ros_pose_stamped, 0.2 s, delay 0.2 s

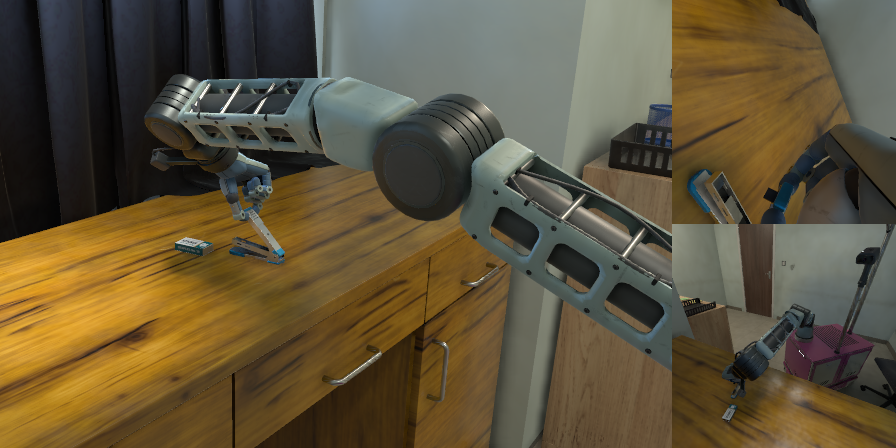R 922 421 65, -18 -30 -94, 84 -54 1, 8, tips 16 24 91, 15 52 92, 5 38 53, -9 35 47, -18 35 43. Camera -191 499 443, 93 -18 -33, -17 -98 4
pose: {position: {x: 0.9218, y: 0.4207, z: 0.0652}, orientation: {x: 0.863, y: 0.473, z: -0.155, w: 0.091}}
gripper: {position: 0.0077}
thumb: {thumb_x: 0.0158, thumb_y: 0.0243, thumb_z: 0.0911}
index: {index_x: 0.0148, index_y: 0.0516, index_z: 0.0925}
middle: {middle_x: 0.0052, middle_y: 0.0376, middle_z: 0.0527}
ring: {ring_x: -0.0085, ring_y: 0.0352, ring_z: 0.0469}
little: {little_x: -0.0183, little_y: 0.0350, little_z: 0.0427}

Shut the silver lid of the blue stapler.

pose: {position: {x: 0.9340, y: 0.4407, z: 0.0380}, orientation: {x: 0.875, y: 0.478, z: -0.062, w: 0.040}}
gripper: {position: 0.0000}
thumb: {thumb_x: 0.0172, thumb_y: 0.0441, thumb_z: 0.0795}
index: {index_x: 0.0196, index_y: 0.0316, index_z: 0.0791}
middle: {middle_x: 0.0052, middle_y: 0.0377, middle_z: 0.0526}
ring: {ring_x: -0.0087, ring_y: 0.0350, ring_z: 0.0471}
little: {little_x: -0.0180, little_y: 0.0350, little_z: 0.0426}
